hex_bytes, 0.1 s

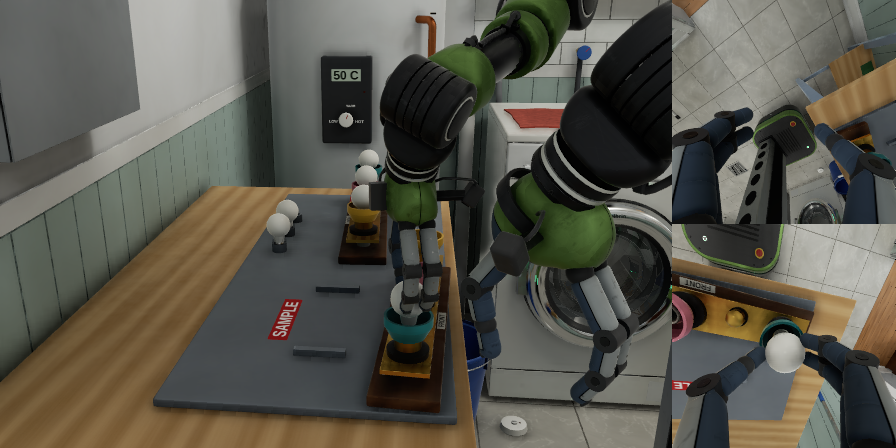R 82 336 720, 2 99 -11, 17 -11 -98, 36, tips 0 -27 145, 12 25 146, -12 26 146. L 157 280 470, 0 100 0, -73 0 69, 67, tips 0 43 145, 12 -42 147, -12 -41 147. Base. Camera 470, 0 33 94, 100 1 0

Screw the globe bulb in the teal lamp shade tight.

8018058087FE7B7A72D5980080080080080080080080080080080080080080080076C800800800800800800800800800800800800
